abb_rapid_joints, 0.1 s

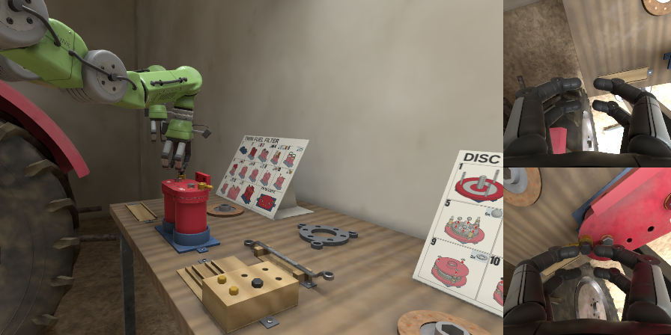R joints -35 19 36 48 139 133 -68, 482 118 974, -11 8 -99, -57 -82 0, 18, tips 18 -17 131, 18 17 131, -18 17 131, -18 -17 131. L joints 30 15 54 38 51 -136 97, 529 458 1032, 0 0 -100, -24 -97 0, 15, tips 19 15 131, 18 -16 131, -18 -15 131, -18 16 131. Torso joints 834. Base. Camera 195 -734 1109, 54 83 -14, 84 -54 2
T_ROB_R: MoveAbsJ [-34.6,18.9,36.0,47.6,138.9,132.6,-67.8], vmax, fine, tool0;
T_ROB_R: g_MoveTo 18.0;
T_ROB_R: Set_thumb [18.4,-17.2,130.7];
T_ROB_R: Set_index [18.4,16.8,130.8];
T_ROB_R: Set_middle [-18.4,16.8,130.7];
T_ROB_R: Set_ring [-18.4,-16.6,130.6];
T_ROB_L: MoveAbsJ [30.2,15.2,53.9,37.7,51.3,-136.3,97.5], vmax, fine, tool0;
T_ROB_L: g_MoveTo 15.0;
T_ROB_L: Set_thumb [18.7,15.5,130.7];
T_ROB_L: Set_index [18.4,-15.5,131.0];
T_ROB_L: Set_middle [-18.4,-15.4,130.6];
T_ROB_L: Set_ring [-18.4,15.7,130.8];
Set_torso [833.9];
Set_base [0.0,0.0,0.0];

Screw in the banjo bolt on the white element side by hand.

T_ROB_R: MoveAbsJ [-35.1,19.4,40.5,39.8,135.6,133.9,-98.7], vmax, fine, tool0;
T_ROB_R: g_MoveTo 18.3;
T_ROB_R: Set_thumb [18.4,-17.1,130.7];
T_ROB_R: Set_index [18.4,16.7,130.8];
T_ROB_R: Set_middle [-18.4,17.0,130.8];
T_ROB_R: Set_ring [-18.4,-16.1,130.9];
T_ROB_L: g_MoveTo 15.1;
T_ROB_L: Set_thumb [18.7,15.9,130.7];
T_ROB_L: Set_index [18.4,-15.6,130.9];
T_ROB_L: Set_middle [-18.4,-14.7,130.6];
T_ROB_L: Set_ring [-18.4,15.8,130.8];
Set_base [0.1,-0.1,0.0];
